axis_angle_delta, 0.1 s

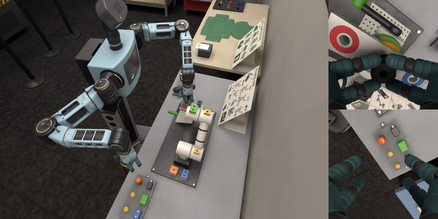R 220 -461 1074, 0 0 -100, 76 -64 0, 58, tips 18 -37 131, 19 37 131, -19 37 131, -19 -37 131. L 412 52 958, 0 0 -100, -40 92 0, 4, tips 19 10 107, 19 -10 108, -19 -10 107, -19 11 108. Base. Camera 486 -736 1896, -17 58 -80, 98 21 -6

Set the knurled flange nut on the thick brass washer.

right position: 0.0 0.0 0.0; rotation: -0.99 0.14 -0.04 0.1; gripper: 5.8; thumb: 0.0 -0.1 0.0; index: 0.0 0.0 0.0; middle: 0.0 0.1 0.0; ring: 0.0 -0.1 0.0
left position: 0.1 0.1 0.0; rotation: 0.00 0.03 1.00 8.8; gripper: 0.6; thumb: 0.0 0.4 0.1; index: 0.0 -0.3 0.0; middle: 0.0 -0.3 0.0; ring: 0.0 0.2 0.0
